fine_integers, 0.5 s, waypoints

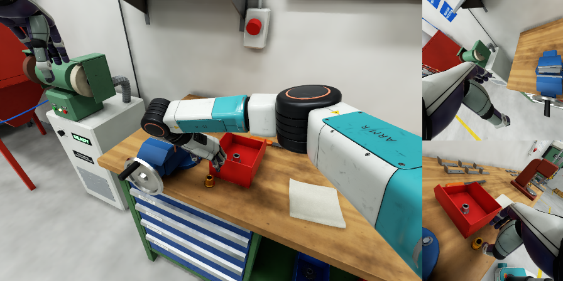R 577 -176 1018, 19 -11 -98, -36 -93 3, 45, tips 15 18 122, 21 77 123, 4 78 123, -12 78 120, -28 80 107. L 625 130 1321, 0 0 -100, -100 0 0, 93, tips 15 10 122, 21 -103 119, 4 -105 123, -13 -106 119, -28 -101 98. Camera 115 -28 1446, 76 -26 -59, -32 -95 0
57665,-17588,101806,30052,-5468,3253,4496,1505,1766,12183,2132,7723,12280,355,7800,12309,-1242,7792,11970,-2768,7983,10681,62535,13014,132121,22211,-22215,-9,9310,1497,969,12203,2127,-10340,11906,398,-10491,12290,-1256,-10562,11937,-2837,-10150,9842

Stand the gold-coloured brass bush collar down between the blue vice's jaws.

58371,-18006,96600,28968,-9076,3741,4480,1512,1774,12184,2131,7688,12278,358,7806,12306,-1238,7739,11983,-2765,8002,10684,62557,13012,132087,22210,-22214,-5,9310,1497,969,12203,2127,-10340,11906,398,-10491,12290,-1257,-10562,11937,-2837,-10150,9842
